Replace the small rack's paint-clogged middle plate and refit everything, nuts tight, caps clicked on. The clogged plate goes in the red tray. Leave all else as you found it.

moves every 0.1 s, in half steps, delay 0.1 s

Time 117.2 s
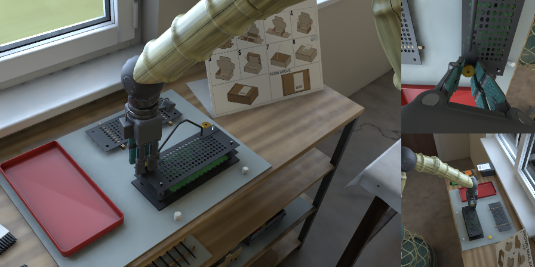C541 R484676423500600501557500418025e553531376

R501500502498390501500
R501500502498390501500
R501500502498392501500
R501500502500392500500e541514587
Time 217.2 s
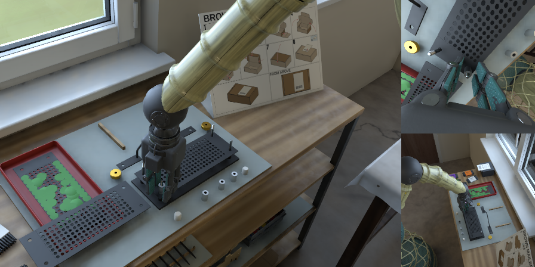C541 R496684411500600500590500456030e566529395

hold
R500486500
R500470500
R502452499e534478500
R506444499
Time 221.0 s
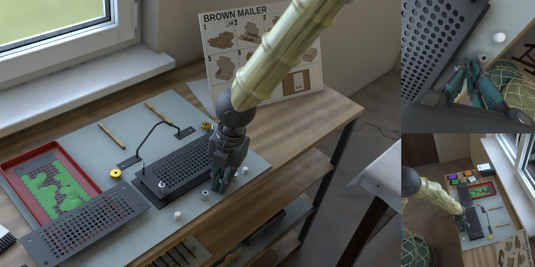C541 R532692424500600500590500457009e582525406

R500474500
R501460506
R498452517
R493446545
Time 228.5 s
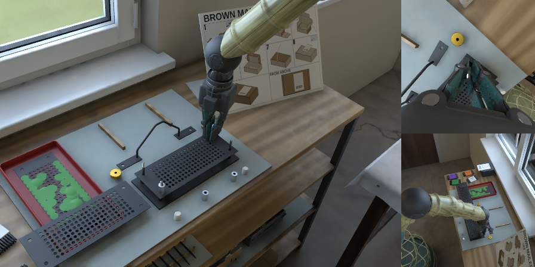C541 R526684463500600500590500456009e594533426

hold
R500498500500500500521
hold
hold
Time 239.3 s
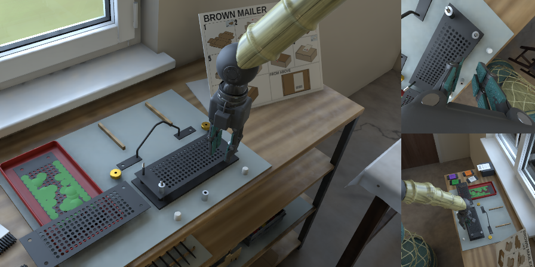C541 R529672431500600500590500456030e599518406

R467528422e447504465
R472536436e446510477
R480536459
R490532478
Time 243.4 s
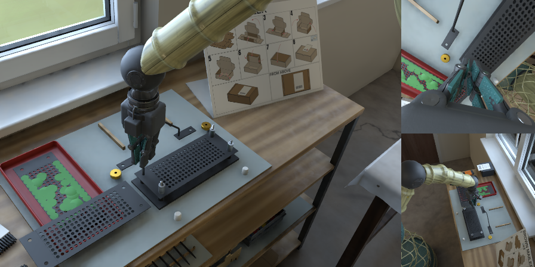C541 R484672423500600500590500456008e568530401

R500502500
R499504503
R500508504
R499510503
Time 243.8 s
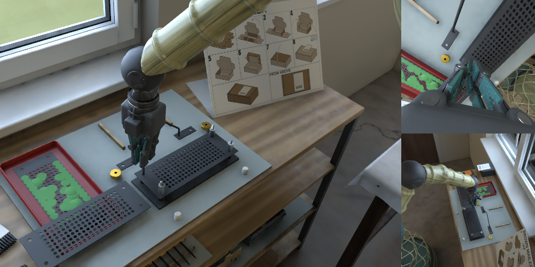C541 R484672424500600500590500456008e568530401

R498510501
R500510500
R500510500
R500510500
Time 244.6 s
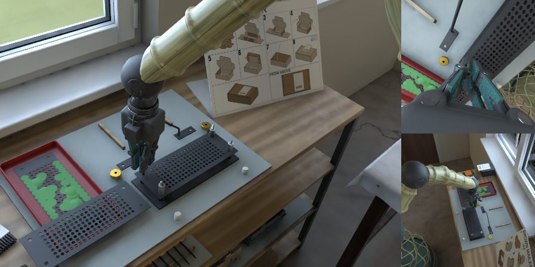C541 R484677424500600500590500456008e565532402

R502510499
R500510500
R500510500
R500512500
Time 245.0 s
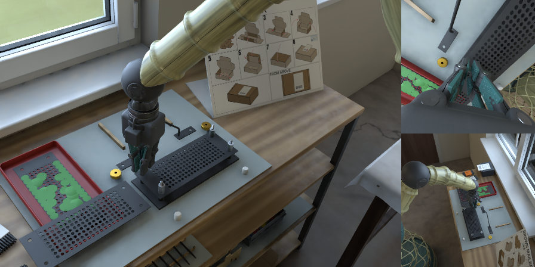C541 R484680424500600500590500456008e564533402

R500510500
R500510500
R500510500
R500510500
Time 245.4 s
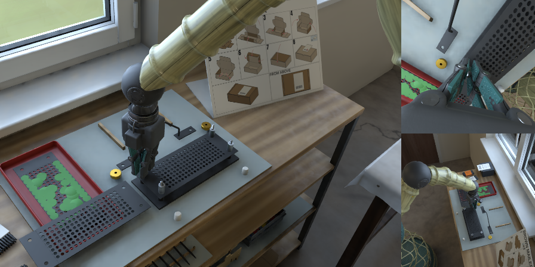C541 R484682424500600500590500456008e563535403

R500510500e498506508
R500508500
hold
R500500500
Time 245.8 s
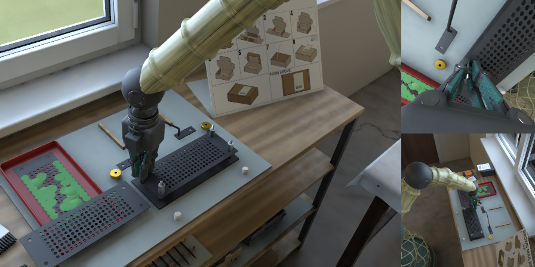C541 R484684424500600500590500456008e562536404

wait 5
R500500500500500500522
hold
hold
hold
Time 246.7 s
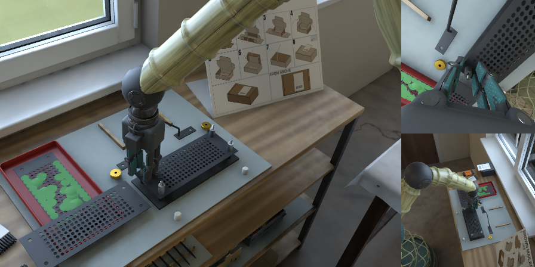C541 R484684424500600500590500456031e562536404

hold
hold
R499484498
R499468498
R502454499
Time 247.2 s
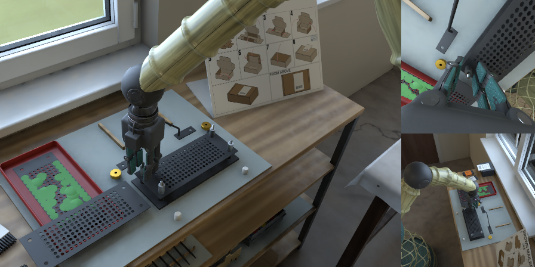C541 R484681424500600500590500456030e563535403

R502452499
R500468500
hold
hold
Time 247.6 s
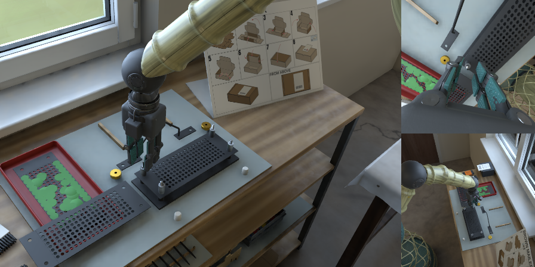C541 R484674424500600500590500456030e567531401

hold
R493488488500506500540
R483480473500512500540
R468480454500516500540e483494461
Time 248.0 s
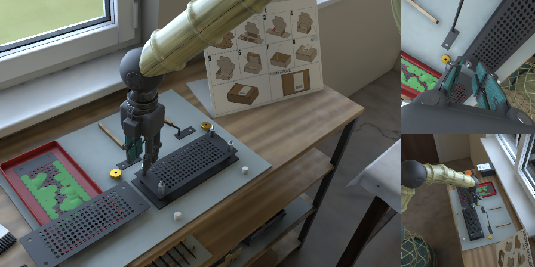C541 R483672423500600500589500454035e567530400

R458486439500516500540e471498452
R450492429500516500540e463502445
R446498422500516500528e459506441
R444504421500516500500e456512440
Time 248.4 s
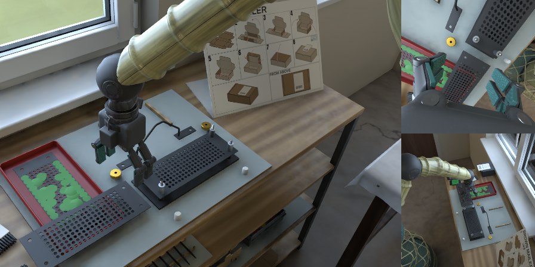C541 R473670409500600500582500443105e561530390

R445508423500516500500e455514442
R450514429500516500500e459518450
R459520441500516500500
R471524459499516503500
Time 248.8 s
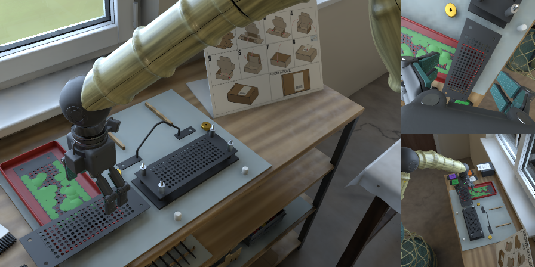C541 R462672393501600500574500433112e551533377

R484524475499514503500
R494514489498508501500
hold
R500500500500500500500
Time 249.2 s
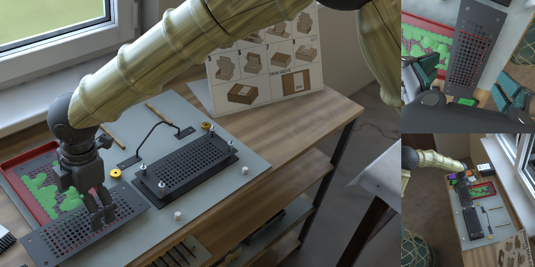C541 R459676388500600500568500427112e546536371

hold
R500502500
R499520503
R499542503
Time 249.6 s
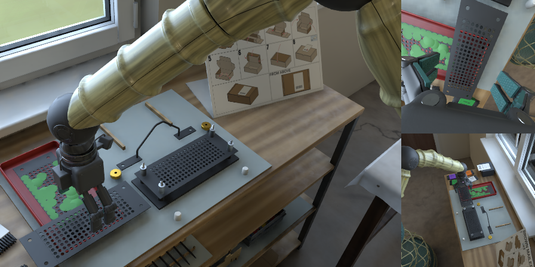C541 R459677388500600500568500427112e546536371

R498558501
R500562500
R500548500
R500530500
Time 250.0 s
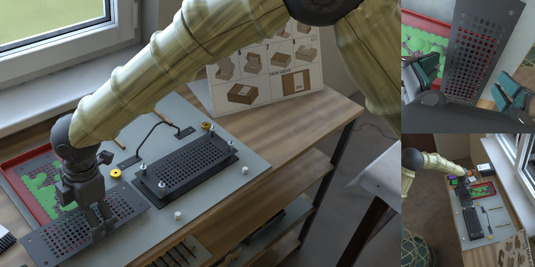C541 R459689388501600500569499427112e540542372

R500516500
R502510499e497504506
Re498502505
R500502500
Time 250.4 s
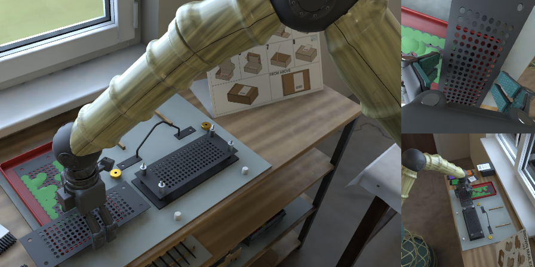C541 R459693388500600500569500427112e538545373

hold
hold
R500498500500500500460
R500498500500500500460
R500500500500500500460
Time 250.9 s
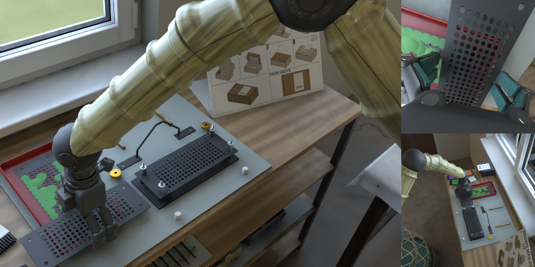C541 R459693388500600500569500427109e538545373

R500500500500500500490
R500500500500500500490
R500500500500500500490
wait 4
R500480500
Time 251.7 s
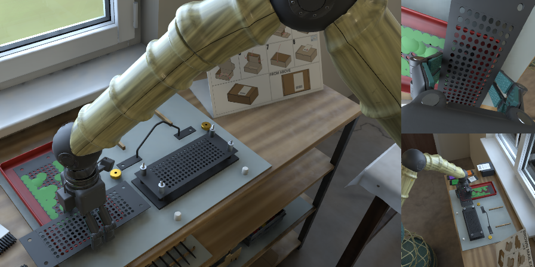C541 R459693388500600500569500427099e538545373

R502460499
R507444505
R518436517e541462508
R540436535e553454521
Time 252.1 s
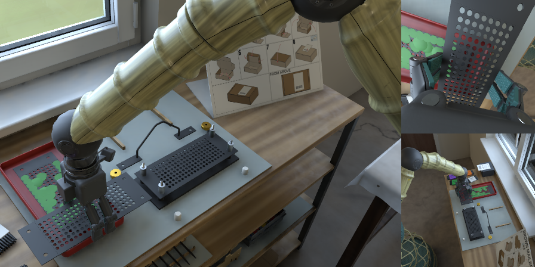C541 R460684389500600500569500427099e542541372

R559442554e562452530
R570454566e564458538
R574466569500500500500e561464542
R578478572e557468542
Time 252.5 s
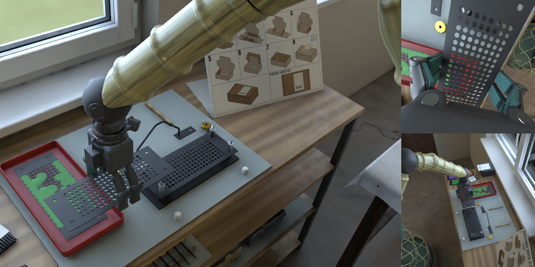C541 R473673402500600500569500427099e554531379

R579484573e555474543
R579492573e552482542
R579496573e551484543
R579504573e547488545
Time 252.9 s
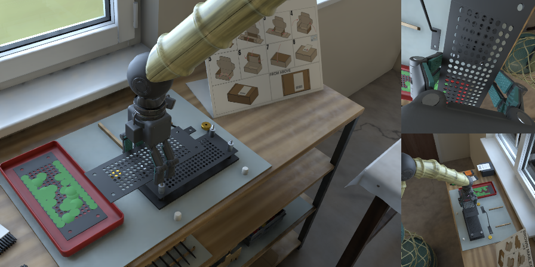C541 R490670418500600500569500427099e567525389

R578510572e543494545
R572520566e535502543
R560526556e524506539
R542532539e507512530
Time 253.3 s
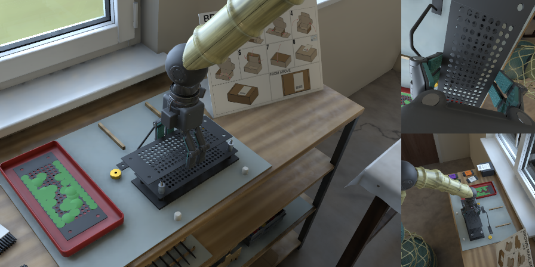C541 R506674433500600499569500427099e577524399

R523530522e494512519
R508518507e492508507
Re496502500
hold
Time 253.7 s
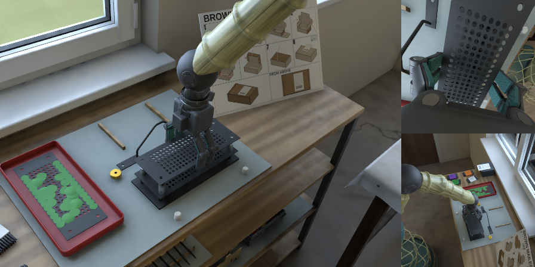C541 R511679437500600500569500427099e578526404

hold
hold
R500502500
R502506499
R502508499
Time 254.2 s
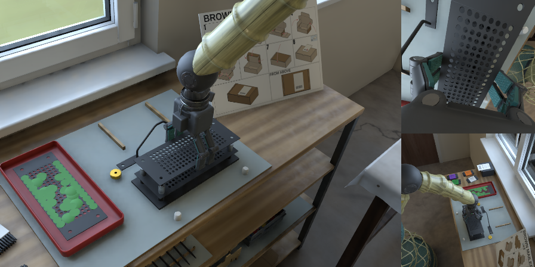C541 R511680437500600500569500427099e577526404

R500508500
R500508500
R499508498
R499508498
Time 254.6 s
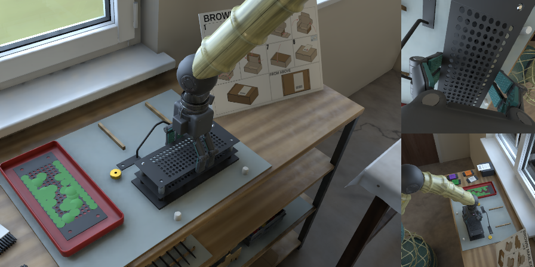C541 R511682437500600500569500427099e576527405

R500508500
R500508500
R500506500
R500502500
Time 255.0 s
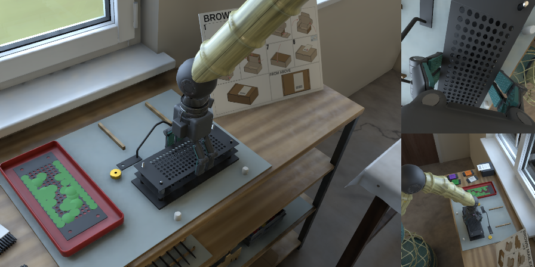C541 R511685437500600500569500427099e574528406

R499500498
hold
hold
R500502500500500500513
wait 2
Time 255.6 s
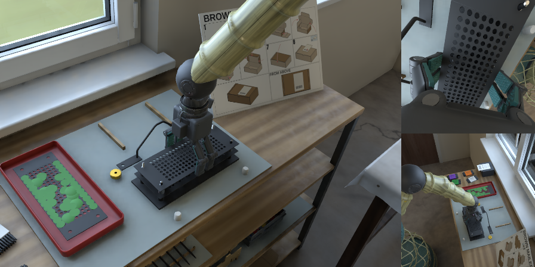C541 R511685437500600500569500427099e574529406

hold
R501496497
R501488497
R500476500
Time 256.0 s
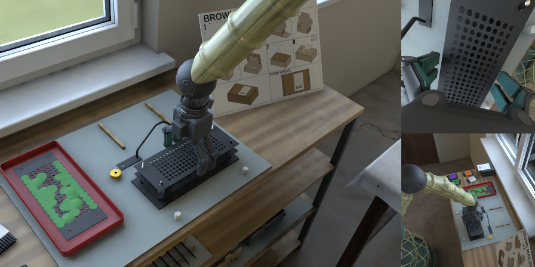C541 R511685437500600500569500427112e574529406

R500466500
R500464500e524484494
R499478498e517490498
R500494500
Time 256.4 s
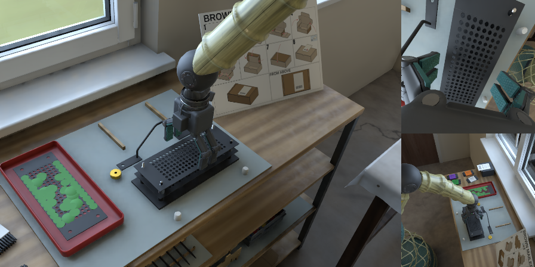C541 R511678437500600500569500427112e578526404

R500500500
hold
R500496500500500500460
R496480505500500500460
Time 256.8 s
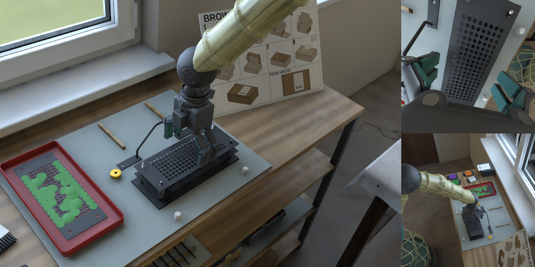C541 R511677437500600500569500427112e579525404

R485462515500500500460
R466454534500500500460
R446456555500500500460e495512521
R433470566e482526530
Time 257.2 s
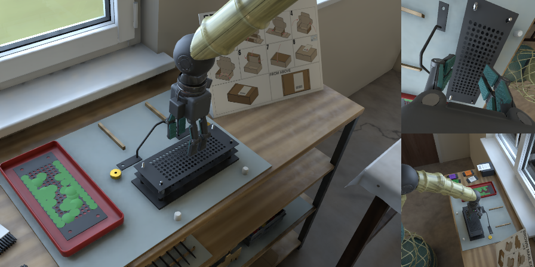C541 R507671441500600500569500427062e580524404

R435484565e472534531
R448494551e473530526
R465500535e478522519
R482502517e489512508
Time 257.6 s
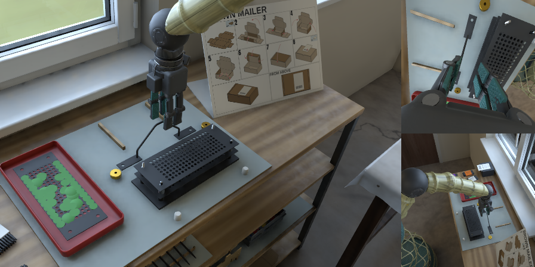C541 R494666455501600499569499427039e575531410

R493500504
hold
hold
R500510500
